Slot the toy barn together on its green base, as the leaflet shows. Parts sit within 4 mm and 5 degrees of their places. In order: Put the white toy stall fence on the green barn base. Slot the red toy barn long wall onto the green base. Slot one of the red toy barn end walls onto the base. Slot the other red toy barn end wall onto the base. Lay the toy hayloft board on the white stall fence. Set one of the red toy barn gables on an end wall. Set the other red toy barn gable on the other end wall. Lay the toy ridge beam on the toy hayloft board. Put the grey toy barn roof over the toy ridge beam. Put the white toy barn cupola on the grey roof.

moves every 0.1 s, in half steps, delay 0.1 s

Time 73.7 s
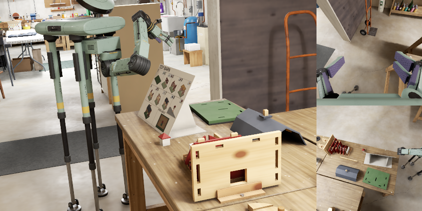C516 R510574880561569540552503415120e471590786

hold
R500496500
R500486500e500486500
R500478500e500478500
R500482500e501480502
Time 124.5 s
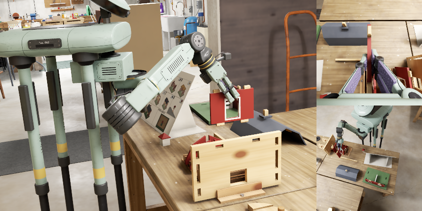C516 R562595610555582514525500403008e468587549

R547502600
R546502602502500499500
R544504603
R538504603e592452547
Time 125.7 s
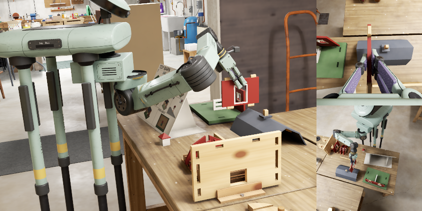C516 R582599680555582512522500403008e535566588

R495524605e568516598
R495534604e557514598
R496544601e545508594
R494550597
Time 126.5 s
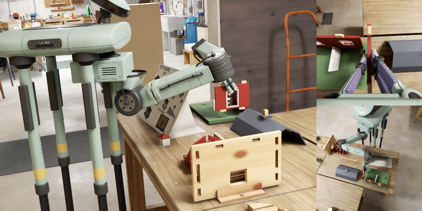C516 R580616718556582512521500402008e552570621

R498520512502500499500
hold
hold
hold
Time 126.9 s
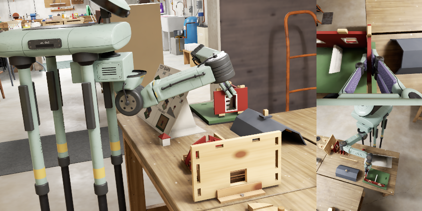C516 R579621722556582512521500402008e553572625

hold
R499502503
R498506505
R498510505
R499510503
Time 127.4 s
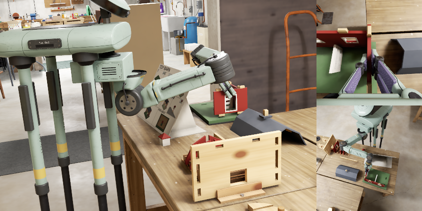C516 R579622723556582512521500402008e553572625

R498510501
R500510500
R500510500
R500510500
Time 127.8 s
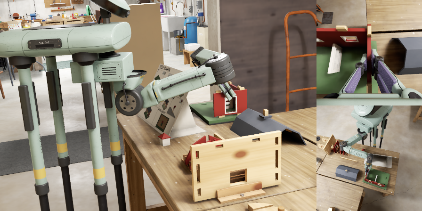C516 R579624723556582512521500402008e554573626

R499510498500500500500
R499510498
R500506500
hold
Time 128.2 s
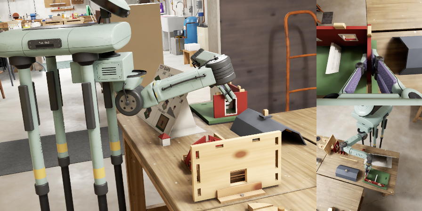C516 R579626723556582512520501402008e554575626

hold
R500500500
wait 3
R500500500500500500522
hold
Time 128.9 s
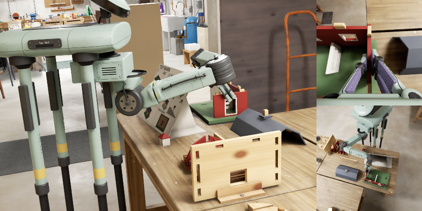C516 R579626723556582512520500402009e554574626

hold
hold
hold
hold
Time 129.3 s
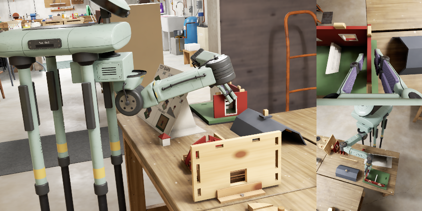C516 R579626723556582512520500402031e554574626

hold
hold
R500484500
R500466500
R500444500
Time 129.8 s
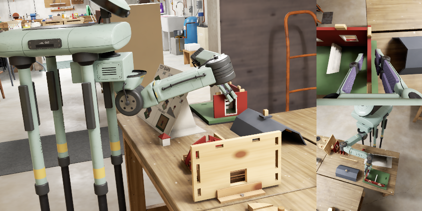C516 R579624723556582512520500402031e554574626

R500430500
R500416500
R500412500
R500418500
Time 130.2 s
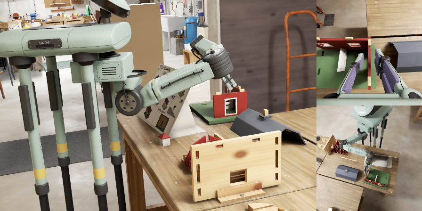C516 R579608723556582512520501402031e552568626

R500432500
R500448500
R500466500
R502484499
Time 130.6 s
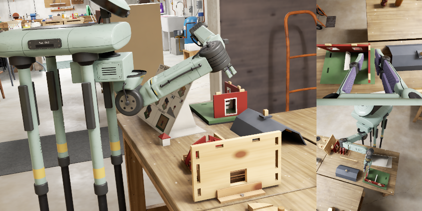C516 R579595723556582512520501402031e549561627

hold
hold
hold
B497502500
B488506500
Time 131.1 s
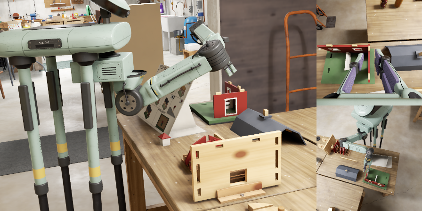C516 R579594723556582512520501402031e548560627

B476512500
B464519500
B454524500
B447528500
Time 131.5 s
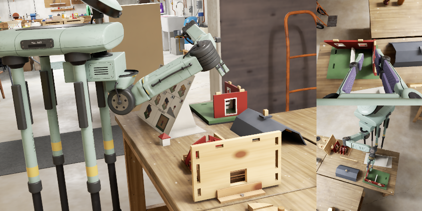C516 R566594732556582512520501402031e535560636

B445529500
B446528500
B450526500
R500500500 B458522500
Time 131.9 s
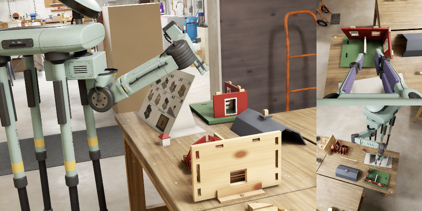C516 R547593745556582512520500402031e519560647

B466518500
B478511500
B491505500
hold
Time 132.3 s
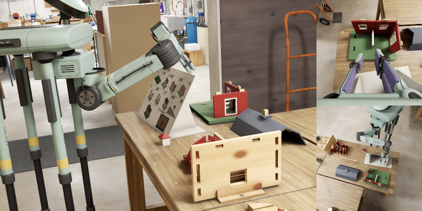C516 R534593753556582512520500402031e505560657

hold
hold
hold
hold
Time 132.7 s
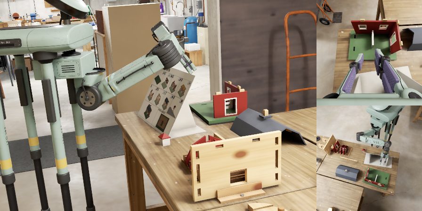C516 R535593753556582512520500402031e505560657

hold
R500492478e504514483
R501484454e507528465
R505480431499500503500e501526444
R506474418e490514427
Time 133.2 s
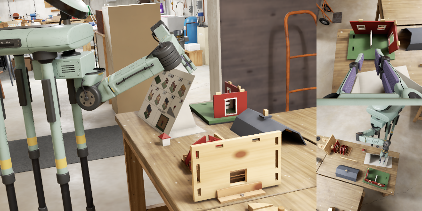C516 R535592749556582512521501402031e506563653

R505470405e476502415
R505466395499500503500e464494405
R504464388
R503464391499498503500
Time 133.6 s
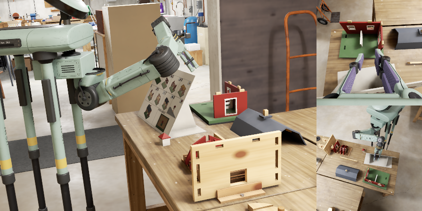C516 R536585726555583513521501402031e499564631

R504470388497498503500
R506476387
R505482386499500503500
R505488384499500503500e440518421
